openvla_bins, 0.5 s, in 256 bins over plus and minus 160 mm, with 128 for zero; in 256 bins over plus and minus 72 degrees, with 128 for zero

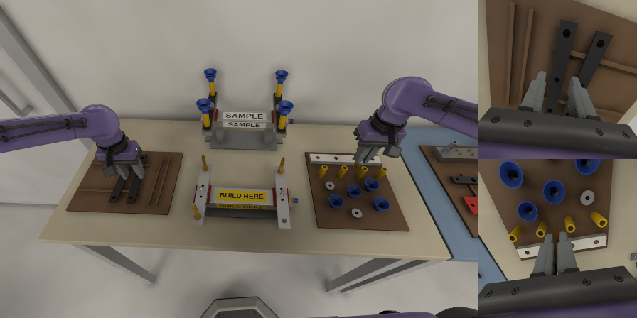R 347 -4 631, 1 60 80, -100 -3 3, 9. L -319 43 675, 0 61 79, -100 3 -3, 37. Base. Camera 1464, 0 -61 -79

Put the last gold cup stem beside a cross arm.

53 166 96 128 128 128 0 128 128 128 128 128 128 99 128 128 128
